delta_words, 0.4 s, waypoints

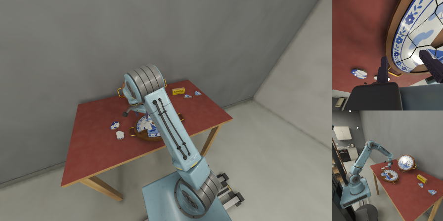R -198 561 537, 1 100 0, 95 -1 -31, 63. Base. Camera 626, 0 69 72, 100 0 0

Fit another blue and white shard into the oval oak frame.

R left 156 down 9 near 39 ccw 10
